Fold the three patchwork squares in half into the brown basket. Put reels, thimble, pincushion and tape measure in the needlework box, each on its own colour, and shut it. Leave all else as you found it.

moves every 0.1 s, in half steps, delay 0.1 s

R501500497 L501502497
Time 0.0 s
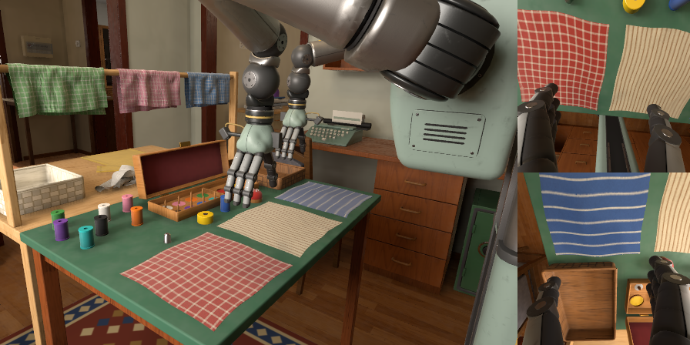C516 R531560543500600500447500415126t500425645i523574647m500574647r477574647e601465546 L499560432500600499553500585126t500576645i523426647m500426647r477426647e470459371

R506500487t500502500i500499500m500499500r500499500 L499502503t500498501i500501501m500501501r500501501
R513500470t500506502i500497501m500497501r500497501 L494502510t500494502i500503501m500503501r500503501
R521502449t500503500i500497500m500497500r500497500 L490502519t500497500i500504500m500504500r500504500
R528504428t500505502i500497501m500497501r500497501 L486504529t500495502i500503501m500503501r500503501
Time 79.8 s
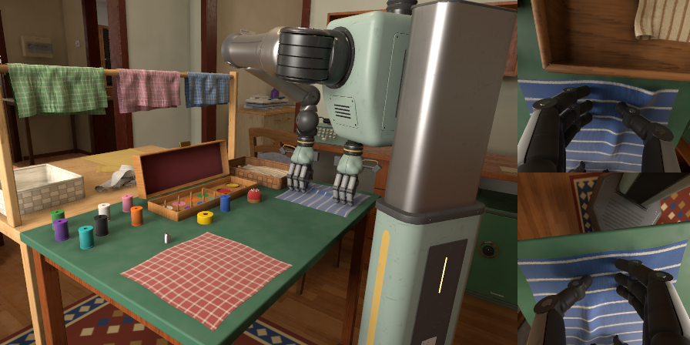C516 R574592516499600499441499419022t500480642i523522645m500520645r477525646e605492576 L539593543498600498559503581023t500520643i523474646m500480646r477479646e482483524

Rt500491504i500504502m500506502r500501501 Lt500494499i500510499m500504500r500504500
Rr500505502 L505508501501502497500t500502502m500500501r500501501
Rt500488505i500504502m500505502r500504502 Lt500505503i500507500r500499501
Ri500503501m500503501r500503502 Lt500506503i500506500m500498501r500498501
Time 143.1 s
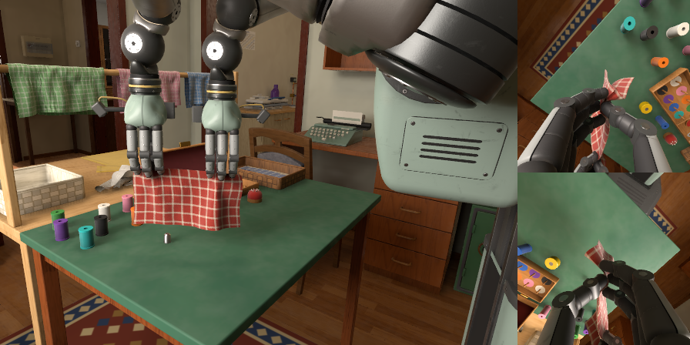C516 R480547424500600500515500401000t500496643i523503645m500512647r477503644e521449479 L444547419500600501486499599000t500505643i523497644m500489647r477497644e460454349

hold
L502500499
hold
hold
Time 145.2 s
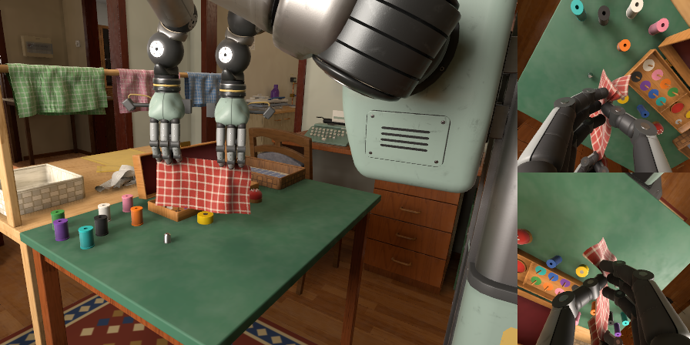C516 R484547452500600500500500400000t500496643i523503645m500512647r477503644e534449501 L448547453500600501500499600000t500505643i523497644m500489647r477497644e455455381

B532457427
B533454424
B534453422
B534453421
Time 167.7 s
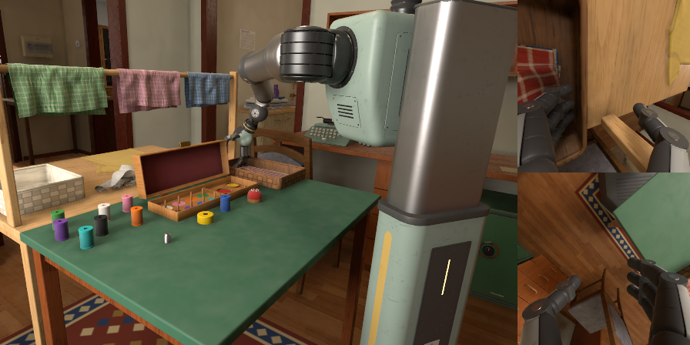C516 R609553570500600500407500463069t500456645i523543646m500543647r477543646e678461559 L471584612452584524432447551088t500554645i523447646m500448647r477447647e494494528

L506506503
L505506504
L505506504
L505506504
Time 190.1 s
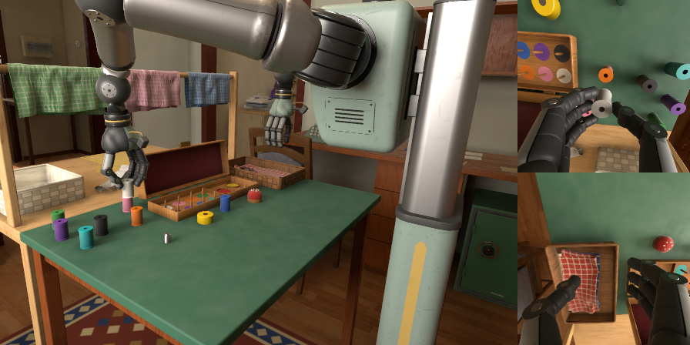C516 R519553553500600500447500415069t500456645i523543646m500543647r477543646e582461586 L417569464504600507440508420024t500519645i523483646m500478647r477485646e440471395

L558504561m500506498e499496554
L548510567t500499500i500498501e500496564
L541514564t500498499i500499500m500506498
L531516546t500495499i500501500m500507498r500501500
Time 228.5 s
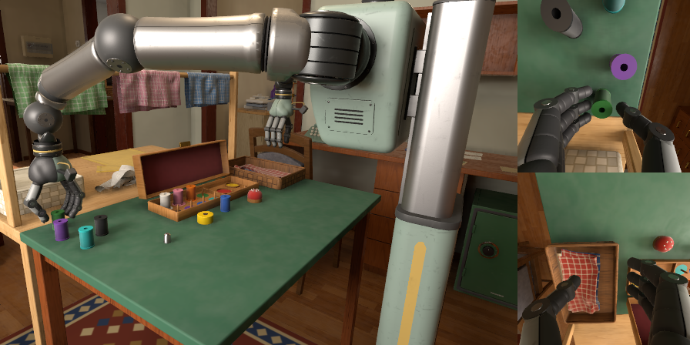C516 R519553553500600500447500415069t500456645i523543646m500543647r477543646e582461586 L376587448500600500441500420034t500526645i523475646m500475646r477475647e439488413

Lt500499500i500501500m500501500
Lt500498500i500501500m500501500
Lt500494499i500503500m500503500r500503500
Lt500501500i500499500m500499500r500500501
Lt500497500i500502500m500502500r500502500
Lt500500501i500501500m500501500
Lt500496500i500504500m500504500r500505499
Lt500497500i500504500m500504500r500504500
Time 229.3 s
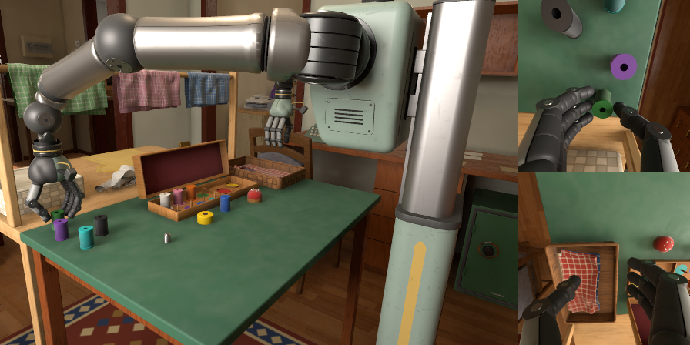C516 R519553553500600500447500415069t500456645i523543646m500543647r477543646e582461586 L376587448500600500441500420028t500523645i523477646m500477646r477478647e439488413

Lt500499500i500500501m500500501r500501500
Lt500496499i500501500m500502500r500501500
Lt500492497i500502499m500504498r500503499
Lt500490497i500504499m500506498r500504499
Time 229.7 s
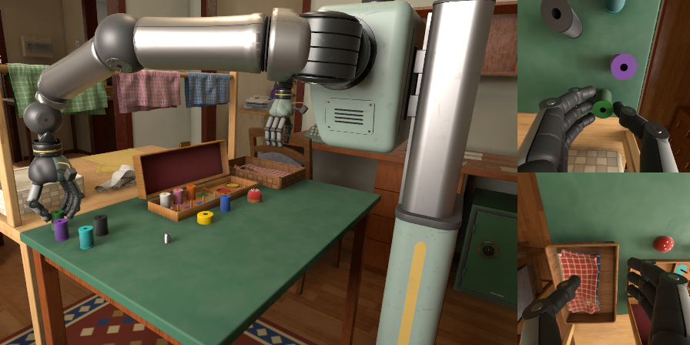C516 R519553553500600500447500415069t500456645i523543646m500543647r477543646e582461586 L376587448500600500441500420025t500521645i523479647m500478647r477481646e439488413

Lt500492497i500503499r500503499
Lt500492498i500504499m500509498r500503499
Lt500493498m500510497r500503499
hold
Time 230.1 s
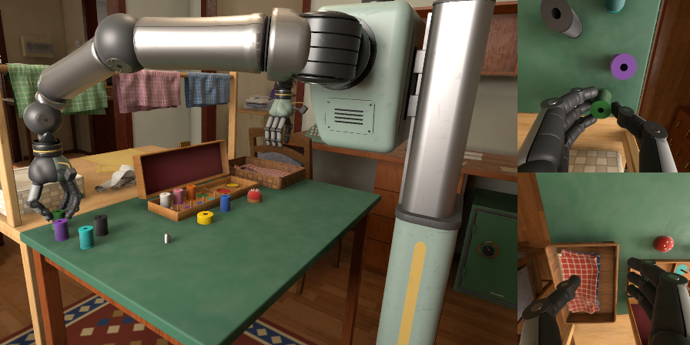C516 R519553553500600500447500415069t500456645i523543646m500543647r477543646e582461586 L376587448500600500441500420023t500518644i523483646m500476647r477484645e439488413

Lm500511497
L502496499t500495499m500508498
L502488499t500496499i500499500r500499500
L503474498t500497499
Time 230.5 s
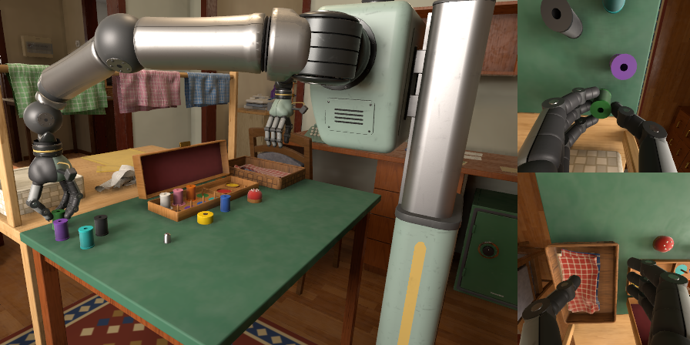C516 R519553553500600500447500415069t500456645i523543646m500543647r477543646e582461586 L376586448500600500441500420023t500518644i523485645m500476647r477486645e439488414

L503464498m500507499r500498501
L513456502t500498500i500499501
L531448510m500508498
L553452516502500499500
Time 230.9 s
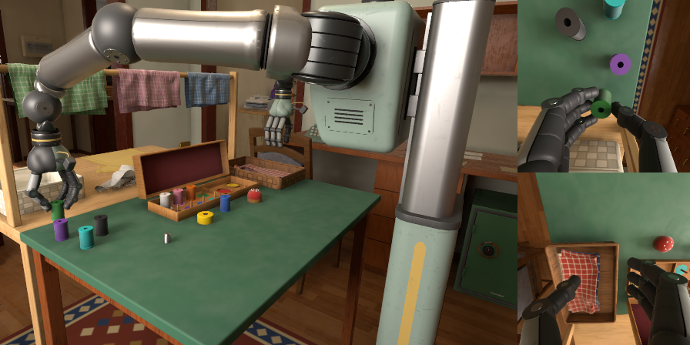C516 R519553553500600500447500415069t500456645i523543646m500543647r477543646e582461586 L378578448500600500441500419024t500519645i523483646m500477647r477485646e439481409

L573458527m500506498
L586472529502500499500t500498499i500499500m500505499r500499500
L589484527e504478463
L590494524t500499499m500504499
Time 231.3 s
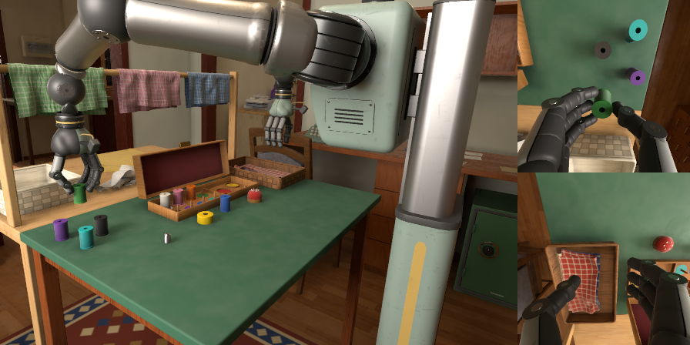C516 R520553553500600500447500415069t500456645i523543646m500543647r477543646e582461586 L391570453500600501441501419024t500520645i523483646m500478647r477484646e439476400

L592498523i500499500
L592500523t500497499m500505498e504486486
L588500528t500494499i500501500m500506498r500501500e504478502
L581500536t500492498i500502499m500507498r500502500e502480520
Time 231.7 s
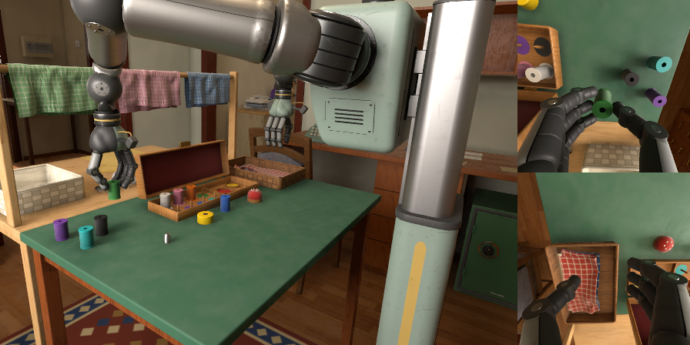C516 R519553553500600500447500415069t500456645i523543646m500543647r477543646e582461586 L410569459500600502441501419025t500520645i523482646m500478647r477484646e440474394

L568500546i500503499e499492531
L560502556t500494498i500501500m500506499
L557502562t500496499r500499500
L555502567t500498500i500498501m500506499
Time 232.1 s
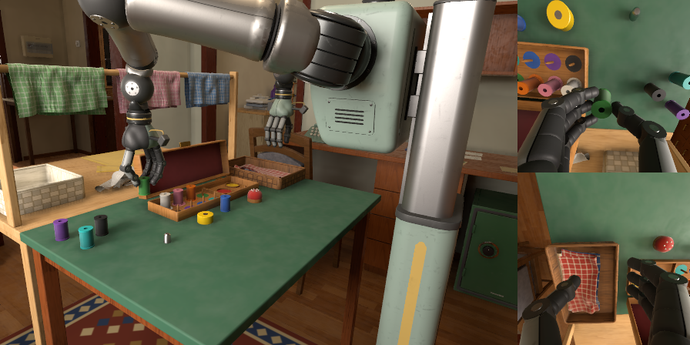C516 R520553553500600500447500415069t500456645i523543646m500543647r477543646e582461586 L426569469500600502441501419024t500519645i523484645m500477647r477485646e440472400

L556502569t500499500m500505499
L557502571r500498501e511486575
L556500574t500499499i500499500m500504499e518476582
L554500573i500499500e519484577
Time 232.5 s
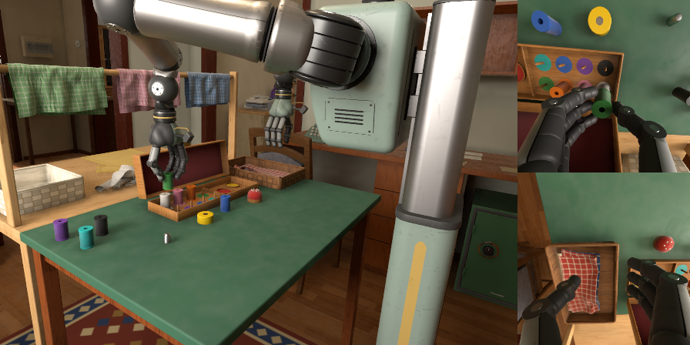C516 R519553553500600500447500415069t500456645i523543646m500543647r477543646e582461586 L437569484500600502441501419025t500520645i523482646m500477647r477484646e441471414

L551504572e520498574
L546504572i500499500
L547506574
L542508568t500497500m500505499
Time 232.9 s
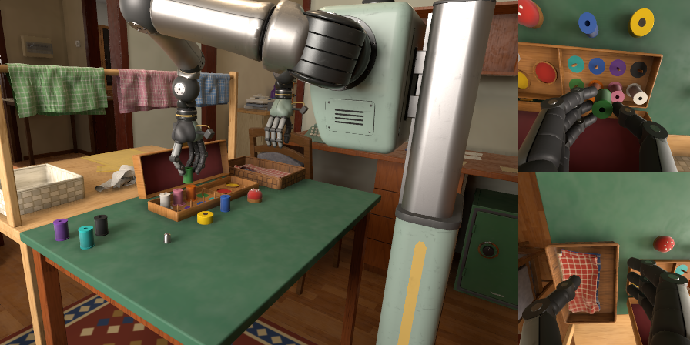C516 R520553553500600500447500415069t500456645i523543646m500543647r477543646e582462586 L448569501500600502441501419025t500520645i523482646m500478647r477483647e445470431

L532512555t500496499i500501500r500501499
L521516536
L512522516t500497499
L505522504t500498499m500504499r500499500
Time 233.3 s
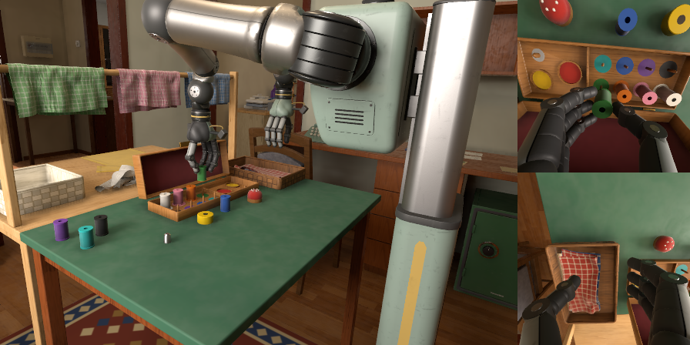C516 R520553553500600500447500415069t500456645i523543646m500543647r477543646e582461586 L455572514500600502441501419024t500520645i523482646m500478647r477484646e450473443

L501520497i500499500
L501514497
hold
Lt500496499i500501500m500506498r500501500
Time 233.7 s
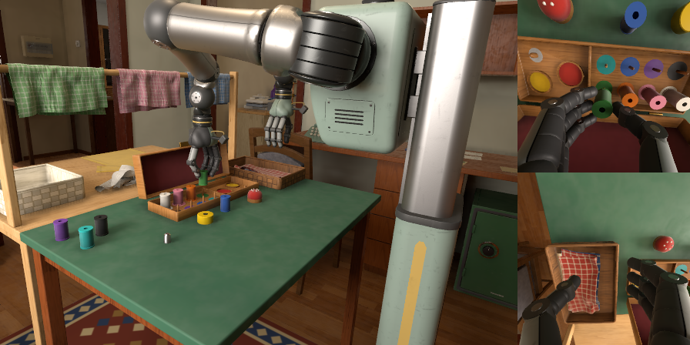C516 R519553553500600500447500415069t500456645i523543646m500543647r477543646e582461586 L456576515500600502441502419025t500520645i523482646m500478647r477483646e450476445

Lt500495499
Li500502500
hold
L498502497t500496499m500505499
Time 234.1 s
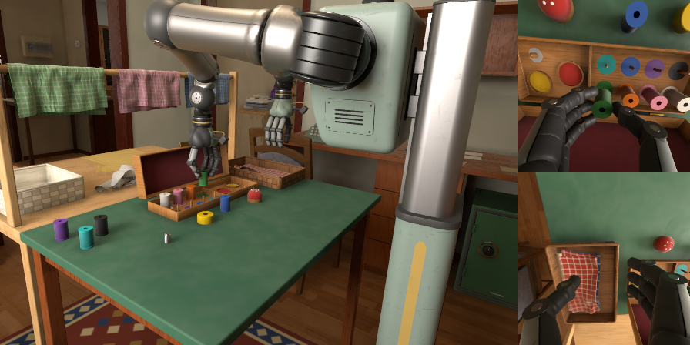C516 R520553553500600500447500415069t500456645i523543646m500543647r477543646e582461586 L456576515500600502441502419024t500520645i523483646m500478647r477484646e450476445

Lt500498499i500499500
Lm500504499r500499501
Lt500499500
Li500499500
hold
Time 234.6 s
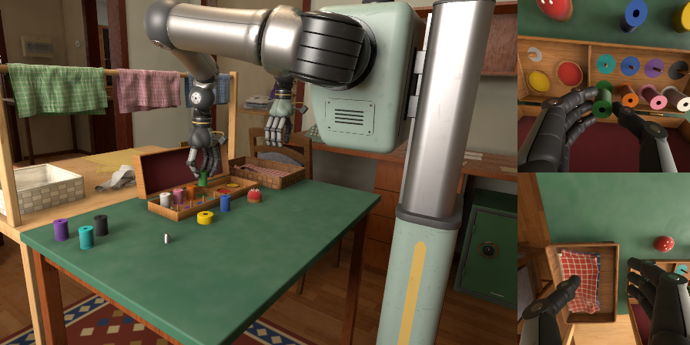C516 R520553553500600500447500415069t500456645i523543646m500543647r477543646e582461586 L456576515500600502441502419025t500520645i523482646m500478647r477483647e450476445

Li500499500m500503499
L500502496r500499500
L498504497
L499508498502500499500
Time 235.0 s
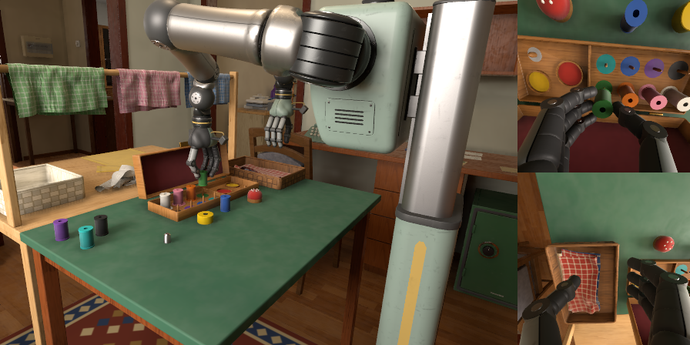C516 R520553553500600500447500415069t500456645i523543646m500543647r477543646e582461586 L456576514500600502441502419025t500521645i523481646m500478647r477483647e450476445

L501512497
L501512497503500501500
L501514497
L501514497
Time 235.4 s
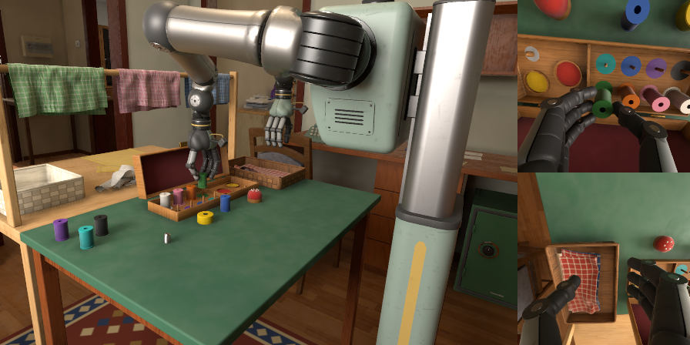C516 R520553553500600500447500415069t500456645i523543646m500543647r477543646e582461586 L455578515500600503441503420025t500521645i523481646m500478647r477482647e450477444

L501514497e504498507
L501516497e504498507
L501516497e503504505
L501514497e499512503
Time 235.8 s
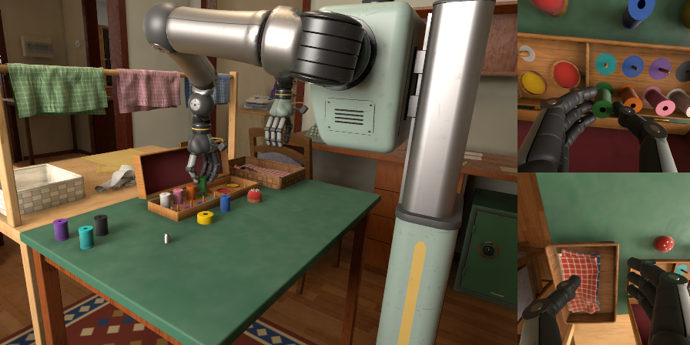C516 R520553553500600500447500415069t500456645i523543646m500543647r477543646e582461586 L455581515500600503441503420025t500521645i523481646m500478647r477482647e450478445

L501508497e502504503
L501504497e502500503
L501504497
hold
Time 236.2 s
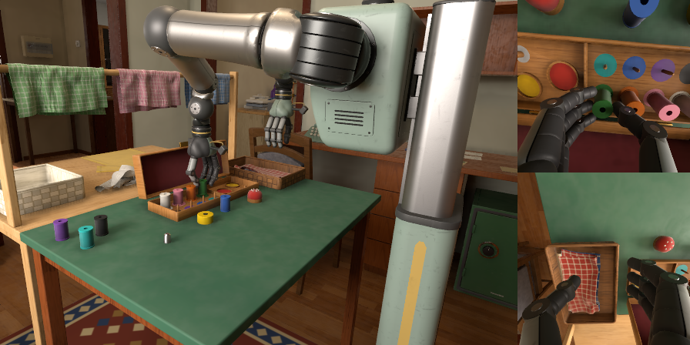C516 R520553553500600500447500415069t500456645i523543646m500543647r477543646e582462586 L455583514500600503441503420025t500521645i523481646m500478647r477482647e450480445

hold
Lt500499500m500502500
Lm500501500
L503500498t500501500m500499500
Li500499500r500499500
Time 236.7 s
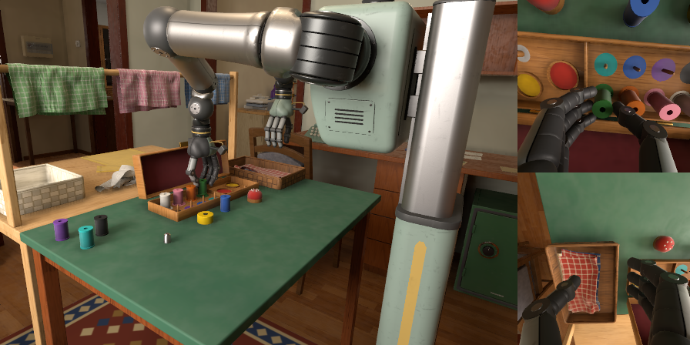C516 R520553553500600500447500415069t500456645i523543646m500543647r477543646e582461586 L455583515500600503441503420026t500521646i523481646m500477647r477482647e450480445

Lt500501500i500498500m500499500r500498500
Lt500502500i500498500m500499500r500498500
Lt500503500i500498500m500498500r500497500
Lm500499500r500497500
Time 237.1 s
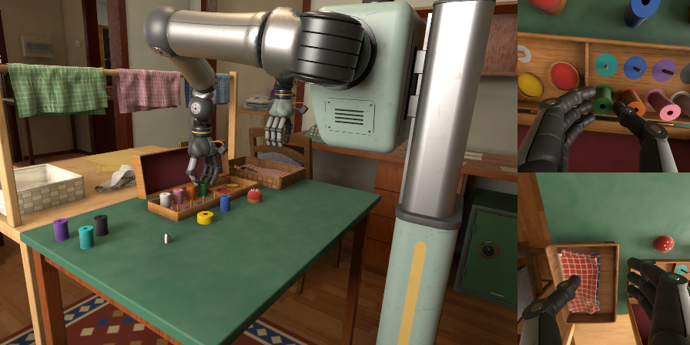C516 R520553553500600500447500415069t500456645i523543646m500543647r477543646e582461586 L455583515500600503441503420029t500523646i523479646m500476647r477480647e450480445

Lt500501499m500501499
Lm500502499
Lt500501500i500499500r500499500
Lt500502500i500497500m500499500r500498500
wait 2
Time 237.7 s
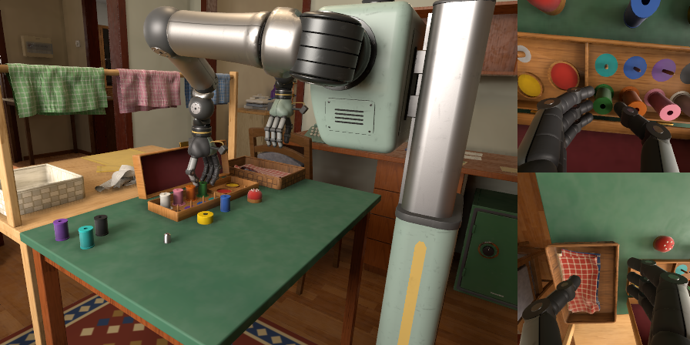C516 R520553553500600500447500415069t500456645i523543646m500543647r477543646e582461586 L455583515500600503441503420031t500525645i523477646m500476646r477477647e450480445

hold
Lt500501500
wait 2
L502494499
L501484497t500502500i500499500m500499500r500499500
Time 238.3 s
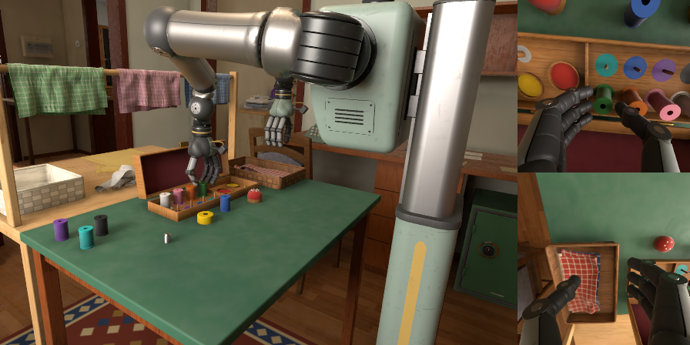C516 R520553553500600500447500415069t500456645i523543646m500543647r477543646e582461586 L455583515500600503441503420032t500526645i523476647m500476647r477476647e450480445

L501476497
L501472495m500499500r500499500
L511472487497500499500t500504500i500496500m500496500r500495500
L523474475496500500500t500501500i500499500m500498500r500498500
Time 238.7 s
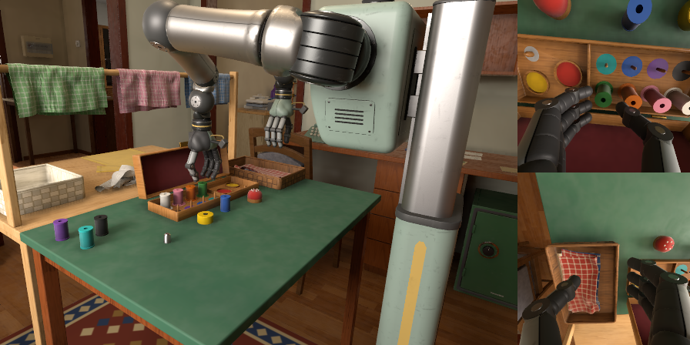C516 R520553553500600500447500415069t500456645i523543646m500543647r477543646e582461586 L456577514500600503441503419035t500527645i523475647m500475647r477475647e450477444

L535480464496500500500t500504500i500496500m500496500r500496500
L544486452496500500500t500505500i500495500m500495500r500495500
L554494437e486488469
L558498429e485488462
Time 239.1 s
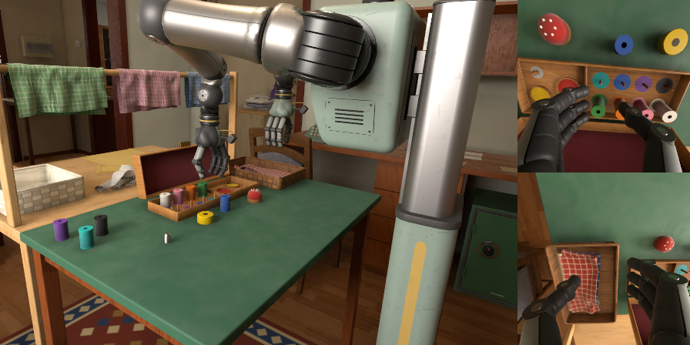C516 R520553553500600500447500415069t500456645i523543646m500543647r477543646e582461586 L464573506499600500441500419044t500532645i523470647m500470647r477470647e448474440

L559500427
L554502430
L536504447
L518508467
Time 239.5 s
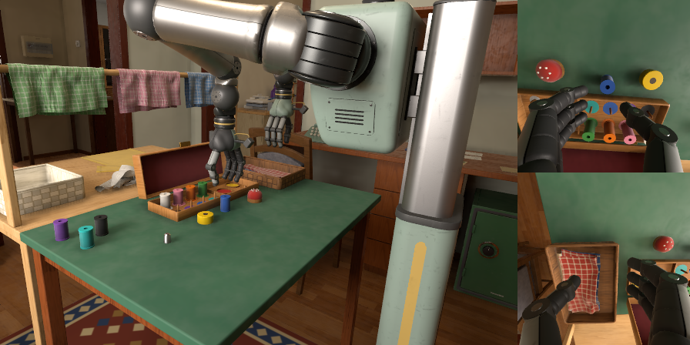C516 R520553553500600500447500415069t500456645i523543646m500543647r477543646e582461586 L476573491499600500441500419047t500533645i523468647m500468647r477468647e445473432

L504514484
L499520494
hold
L501506497
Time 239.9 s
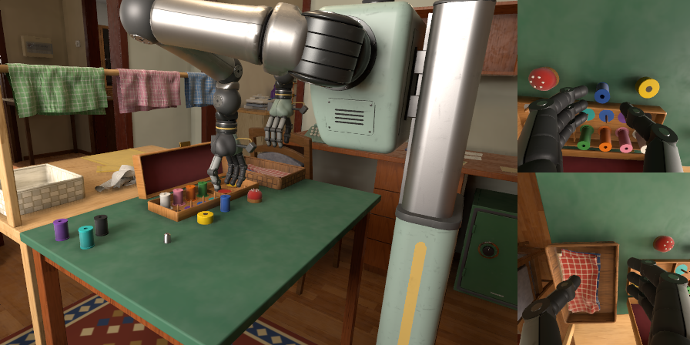C516 R520553553500600500447500415069t500456645i523543646m500543647r477543646e582461586 L477576489500600500441500419048t500533645i523468647m500468647r477468647e444474430

L501502497
hold
L501502497r500501500
L499512498
L497522499t500499500i500501500m500501500r500502500
L498530501
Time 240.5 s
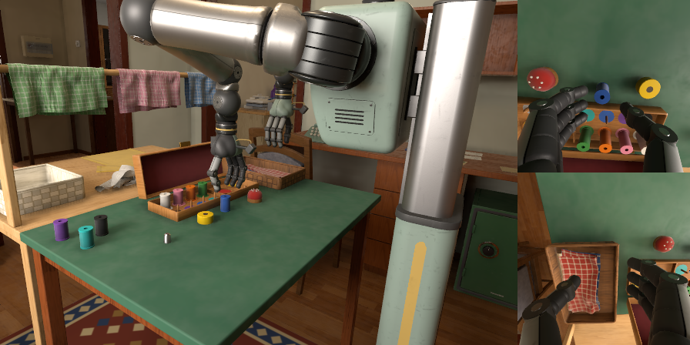C516 R520553553500600500447500415069t500456645i523543646m500543647r477543646e582461586 L476577489500600500441500419048t500533645i523468647m500468647r477468647e444475430

L498534501t500498500i500502500m500502500r500502500
L500534500t500497500i500501500m500501500
L501530497t500494499i500503500m500503500r500504499e501510506
L501522497t500498500r500502500
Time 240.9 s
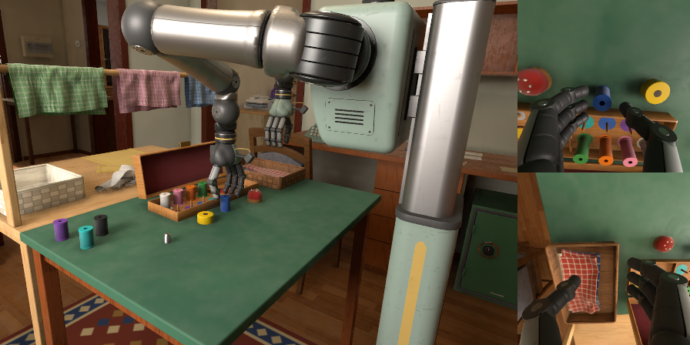C516 R520553553500600500447500415069t500456645i523543646m500543647r477543646e582461586 L476584489500600500441500419044t500532645i523469647m500469647r477470647e444480432

L501512497t500496499r500503499
L501506497t500501500r500499500
Lt500501500r500499500
L501502497t500501500r500499500
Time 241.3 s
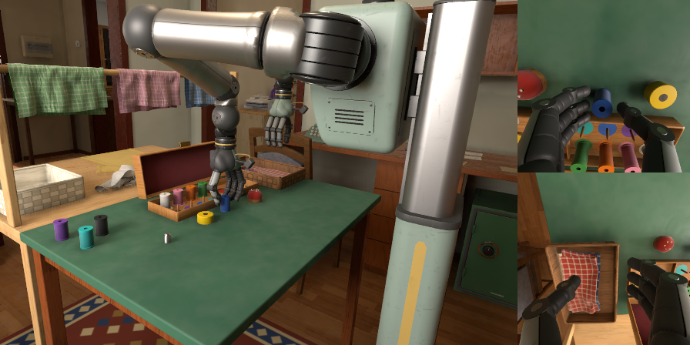C516 R520553553500600500447500415069t500456645i523543646m500543647r477543646e582461586 L476586489500600500441500419039t500529645i523472647m500472647r477473646e444481432

hold
Lt500499500i500502500m500502500r500502500
Lt500496500i500505500m500505500r500505500
Lt500499500i500501500m500501500r500501500
Lt500496500i500502500m500502500r500501500
Lt500499500r500501500
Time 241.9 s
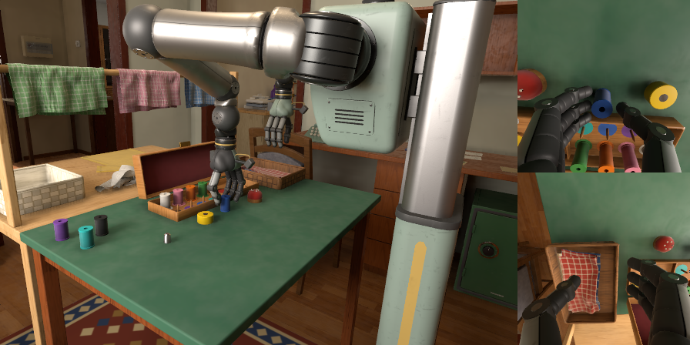C516 R520553553500600500447500415069t500456645i523543646m500543647r477543646e582462586 L476587489500600500441500419034t500527645i523475647m500475647r477474646e444481432

Lr500501500
Lt500495499i500503499m500503499r500503499
Lt500501500i500501500m500501500r500499500
Lt500497500i500502500m500502500r500502500
Lt500500501i500500501m500500501r500500501
Lt500496500i500504500m500504500r500504500
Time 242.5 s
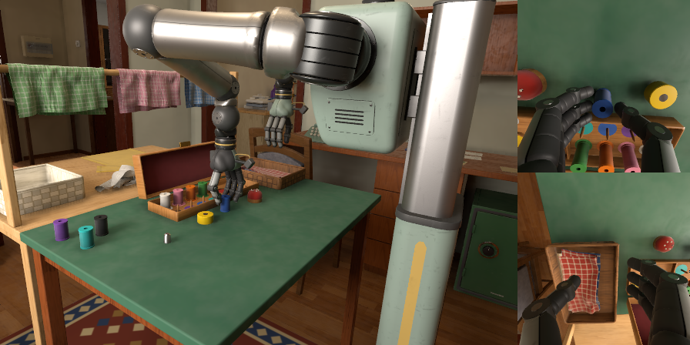C516 R520553553500600500447500415069t500456645i523543646m500543647r477543646e582462586 L476587489500600500441500419030t500525644i523477646m500477646r477476646e444481432

Lt500496500i500505500m500505500r500505500
Lt500499500i500501500m500501500r500501500
Lt500496499i500501499m500502499r500501499
Lt500492498i500503499m500504499r500502499
